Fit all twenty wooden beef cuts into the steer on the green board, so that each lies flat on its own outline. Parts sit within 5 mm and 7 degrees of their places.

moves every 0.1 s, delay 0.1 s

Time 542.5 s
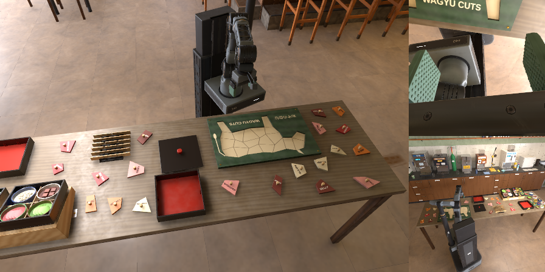C550 R538713492500600499412500453094e537674576

hold
R500498500
R500494500e500494500
R500487500e500486500
R500481500e500480500
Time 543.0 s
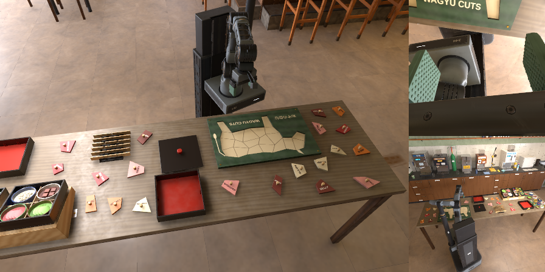C550 R538711492500600499412500453094e537673576

R500477500e500479500
R500474500e500479499
R500476500e500479499
R500478500e500479500
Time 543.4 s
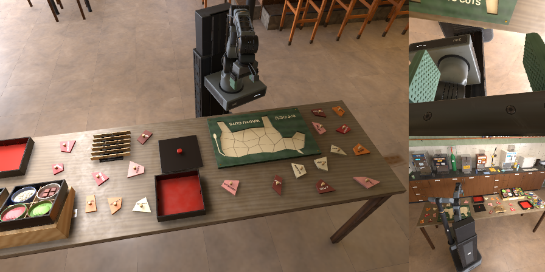C550 R538701492500600499412500453094e537665576

R500480500e500479500
R500479500e500479500
R500479500e500479500
R500479500e500479500
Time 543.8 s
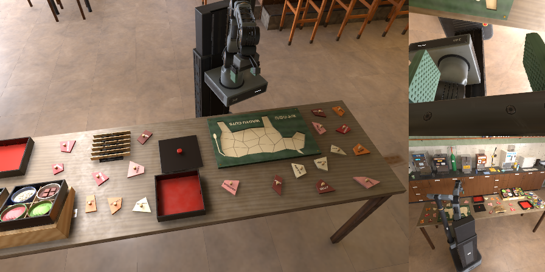C550 R538692492500600500412500453094e537656576

R500479500e500479500
R500480500e500479500
R500479500e500479500
R500479500e500479500
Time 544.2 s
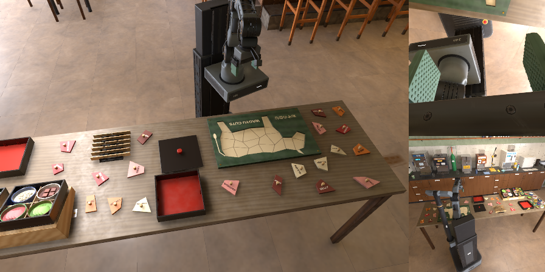C550 R538683492500600500412500453094e537647576

R500480500e500479500
R500481500e500479500
R500483500e500479500
R500488500e500482501
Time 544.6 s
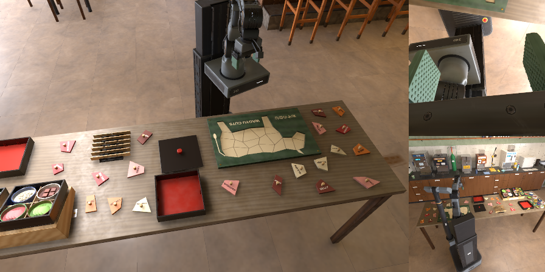C550 R538674492500600499412500453094e537638576

Re500490500
hold
hold
hold
hold
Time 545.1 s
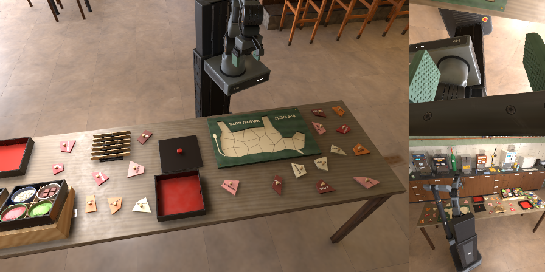C550 R538672492500600500412500453094e537633576

R500499500 B500500502
B500500509
B500500519
B500500531
B500500542
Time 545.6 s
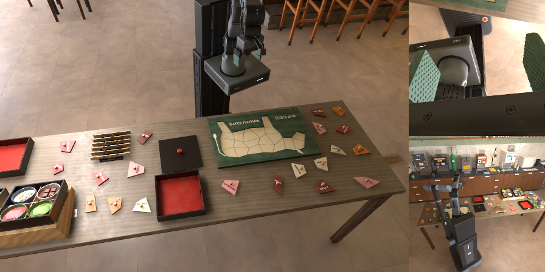C550 R540672492500600500413500451094e538633576

R501500500 B501500551
B501500559
B501500566
B500500572
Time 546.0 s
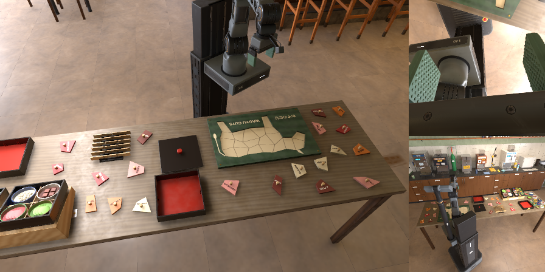C550 R556672494500600500421500439094e541633577

R500499500 B500500576
B500500580
B501500582
B501500582
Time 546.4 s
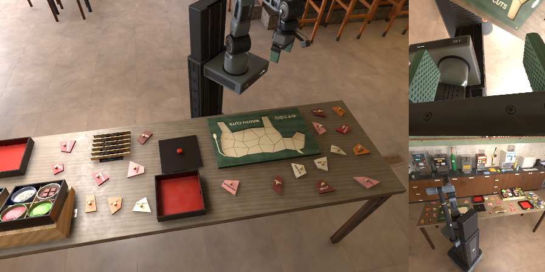C550 R578672502500600500436500423094e546633580

B501500580
B500500578
B500500573
B501500567
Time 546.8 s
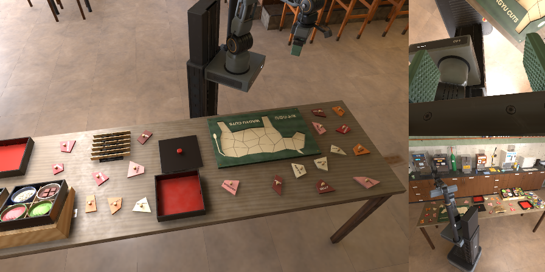C550 R600672516500600500456500410094e550633584

B501500560
B500500552
B500500543
B500500533
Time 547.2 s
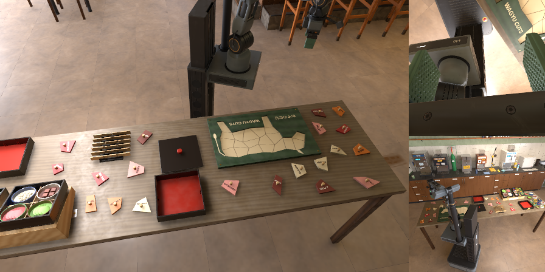C550 R614672530500600500473500404094e553633588

B501500522
B500500511
R499500499 B502500500
B507500489
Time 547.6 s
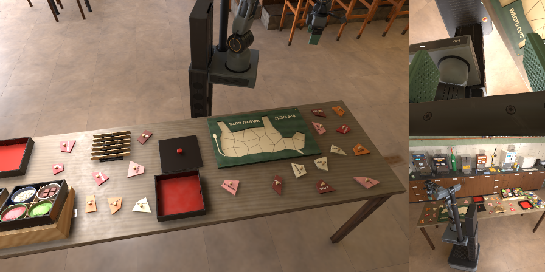C550 R619672537500600500480500402094e554633590

B515500477
B522499465
R501500499 B529499454
R500500499 B536498446
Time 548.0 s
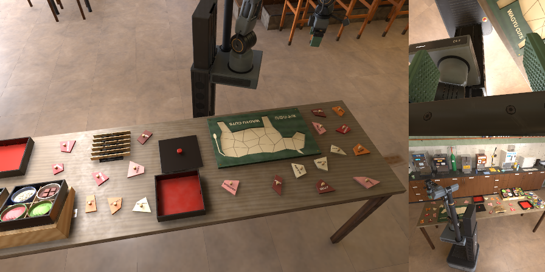C550 R620672530501600500474500403094e558633587

B541498439
B546497432
R499500499 B549497427
B552496423
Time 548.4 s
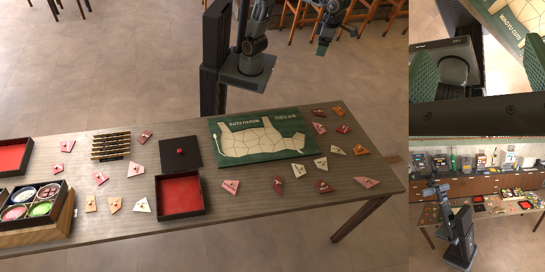C550 R623672511500600500458500409094e572633578

B554496421
R500500499 B555496420
B554496422
B552496423
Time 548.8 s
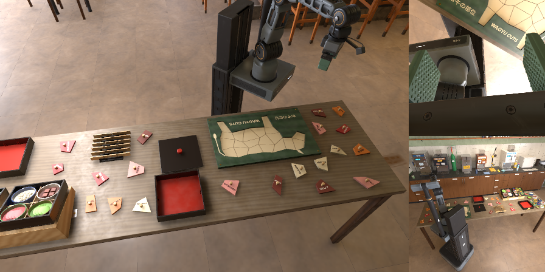C550 R621672484500600500438500422094e588633561

B549496426
B546497433
B542497440
B536498448
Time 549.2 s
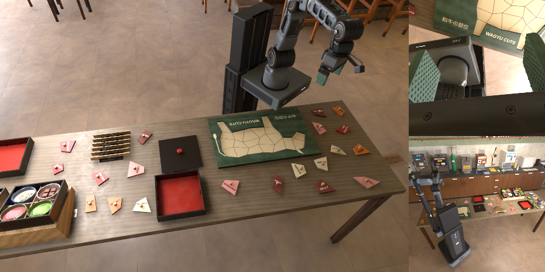C550 R614672461500600500422500438094e598633543

B530498456
B523498467
R501500501 B516499477
B508499488
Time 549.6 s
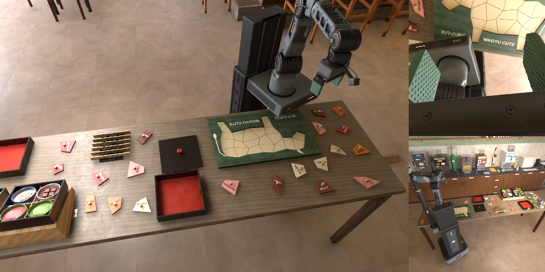C550 R607672447500600500414500449094e603633531

hold
hold
hold
hold
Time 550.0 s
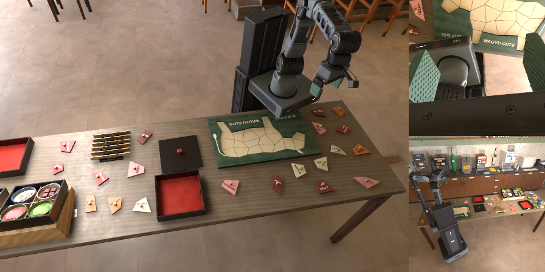C550 R606672445500600499413500450094e603633529

R508509497500500500460 B500500500
R517520495500500500460
R529533491500500500460
R537542488
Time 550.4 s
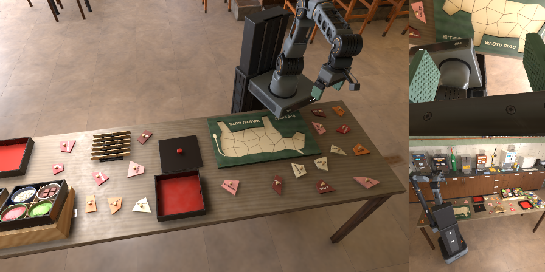C550 R610676444500600500413500451094e604633528

R542549486500501500460
R543551486500501500460
R544552486500501500465
R544551486
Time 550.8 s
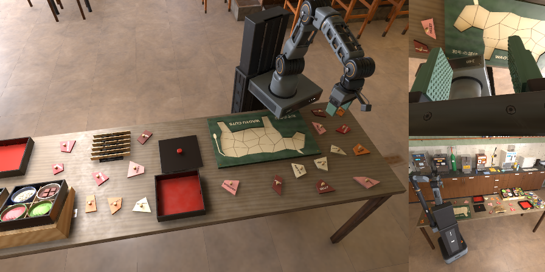C550 R626696438500600500413500451058e608635520

R544552485500501499500
R544552485500502499500
R544552486
R545551486499502500500
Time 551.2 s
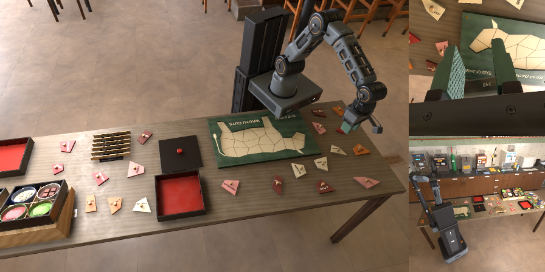C550 R645718432500600500412500453032e616641507

R545551485499502500500
R544552485499502499500
R543552485
R542553486500501499500
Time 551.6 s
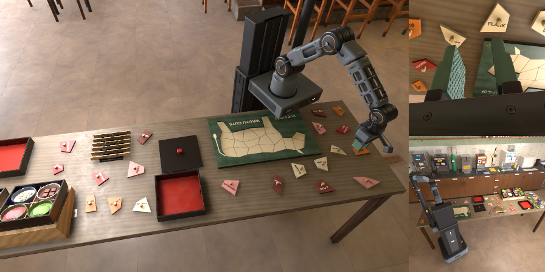C550 R664739426499600500410500455032e628653493

R539554487500501500500
R534554488
R526550491499501499500
R517543493
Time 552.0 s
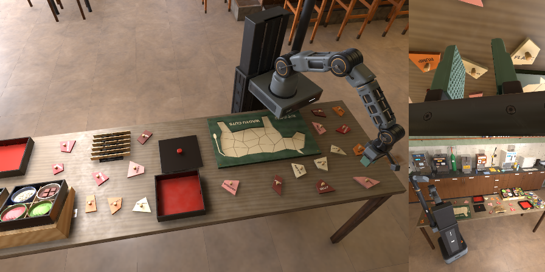C550 R680762421499600500410499457032e640672483

R509531496
R504521498
R501510499
hold
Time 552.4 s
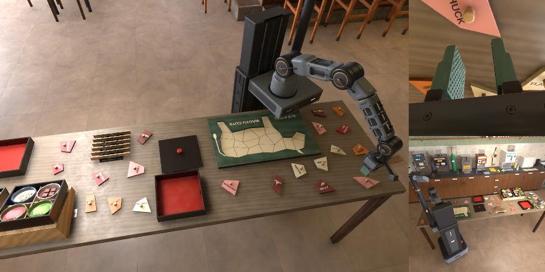C550 R685776419500600500410500457032e644683479

hold
hold
R505511493
R510523486500500500490
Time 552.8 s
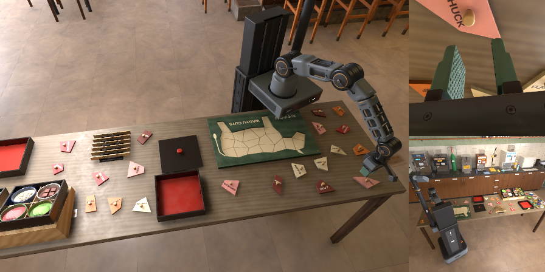C550 R685777419500600500410500457032e644684479

R509530487
R506527492
R502518497
R501510499
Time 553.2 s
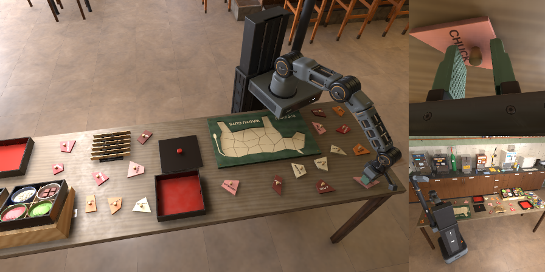C550 R689789414500600500410500457025e647698476

hold
R500501500
hold
R500500500500500500478
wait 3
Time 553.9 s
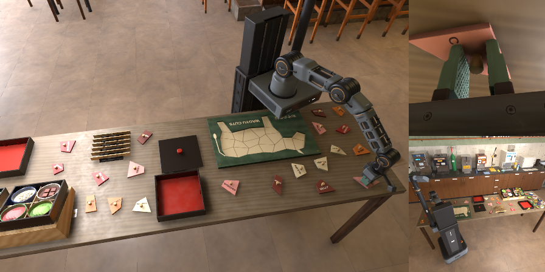C550 R689790414500600500410500457022e647700476

hold
hold
hold
hold
R500494500
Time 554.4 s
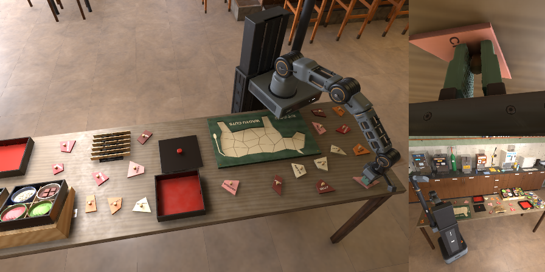C550 R689790414500600500410500457012e647700476

R500482500
R494472503500498500500
R485467509501495500500
R473470515501491500500
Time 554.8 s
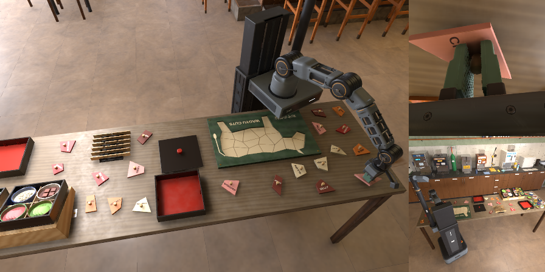C550 R687782415500600500411500455012e646694476

R461478521500487500500
R454487525500484501500
R451493527500482501500
R450497528501481500500
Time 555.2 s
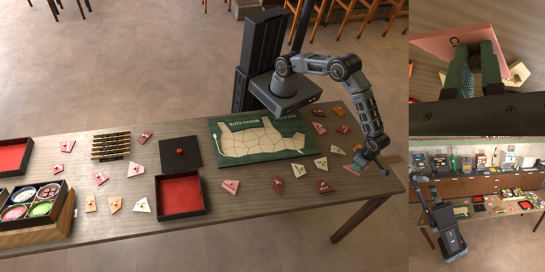C550 R671774424500600500421500439012e638673481

R450499528501480500500
R450500527501480501500
R451500527500481501500
R450500527500481500500
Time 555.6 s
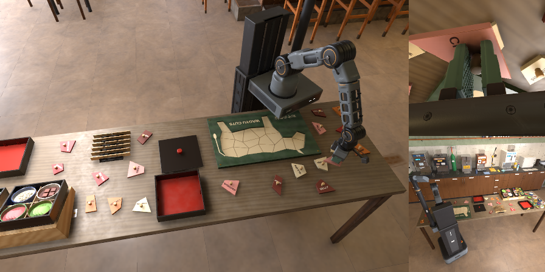C550 R650774436500600500442500419012e628660485

R450500528500481500500
R451500527500481500500
R451500527501480501500
R451500527501480501500
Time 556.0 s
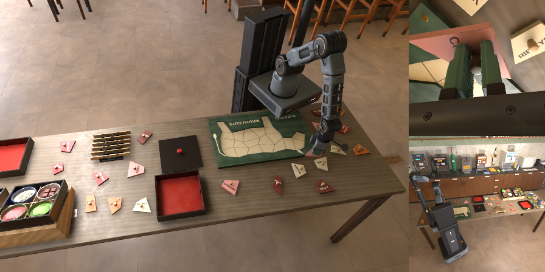C550 R629774448501600500467500406012e618652490

R451500527500481500500
R451501527500482500500
R451503527500483500500
R456509524500485501500
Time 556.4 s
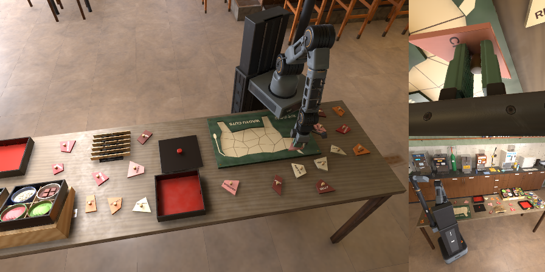C550 R608774459501600500494500400012e607647494

R463515520500489501500
R475520513501494501500
R487520506501497500500
R496514501500499500500
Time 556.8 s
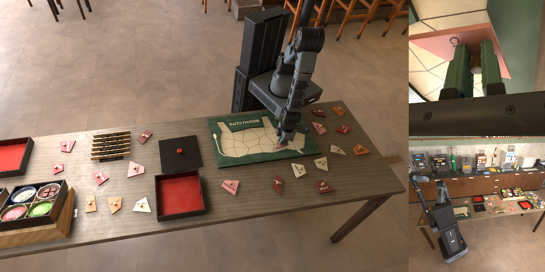C550 R594781467500600500508500400012e598649492

R499507500
hold
hold
hold
R501501500
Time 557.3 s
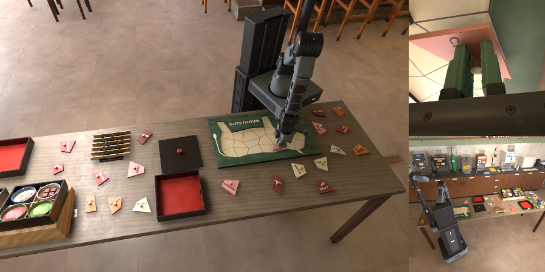C550 R593783467500600500508500400012e596652489

R500503501500501500500
R499505501
R499505501499501499500
R500505501499501499500
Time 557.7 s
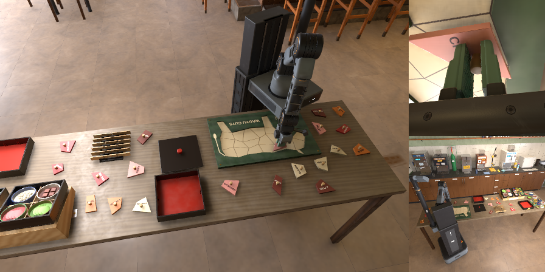C550 R593785467500600500507500400012e596653488

R500505501
R500505500
hold
R501502499
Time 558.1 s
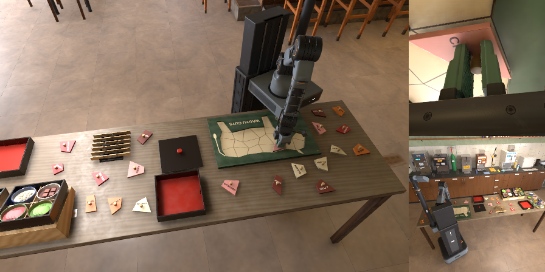C550 R593787468501600499506499400012e595654486

R502503498
R502503498
hold
hold
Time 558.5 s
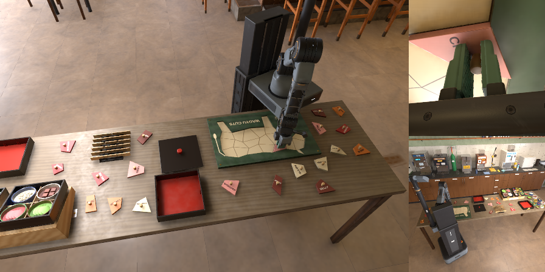C550 R594788467501600499506499400012e596655485

R500500500500500500510
R500500500500500500508
hold
hold
R500497500500500500509
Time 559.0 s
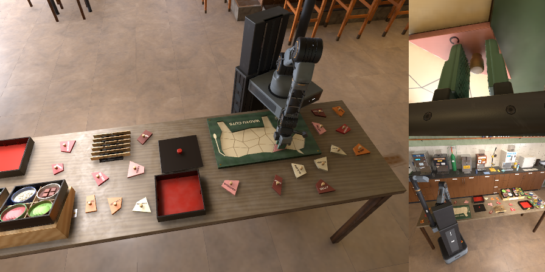C550 R594788467501600499506499400022e596655485

R500488500
R504480500
R516478499
R529482498
